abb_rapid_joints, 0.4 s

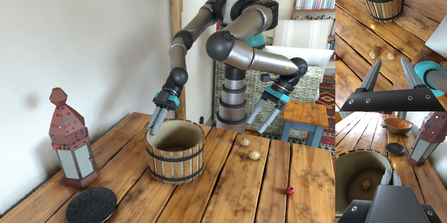R joints 66 -22 -96 44 23 -34 62, 517 315 114, 65 54 -54, 64 -77 0, 10. L joints 82 23 129 140 128 107 -172, 154 377 81, 55 -2 -83, -3 -100 0, 57. Torso joints 236. Camera 656 967 543, -26 -84 -48, -95 32 -6
T_ROB_R: MoveAbsJ [66.4,-22.5,-96.4,44.3,22.6,-34.0,62.0], vmax, fine, tool0;
T_ROB_R: g_MoveTo 9.6;
T_ROB_L: MoveAbsJ [82.2,23.3,128.7,139.8,127.5,107.3,-171.9], vmax, fine, tool0;
T_ROB_L: g_MoveTo 57.0;
Set_torso [236.0];

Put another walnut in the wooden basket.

T_ROB_R: MoveAbsJ [66.3,-22.5,-96.4,44.1,22.6,-33.7,62.0], vmax, fine, tool0;
T_ROB_R: g_MoveTo 7.1;
T_ROB_L: MoveAbsJ [82.1,22.7,130.6,138.6,129.4,105.5,-171.2], vmax, fine, tool0;
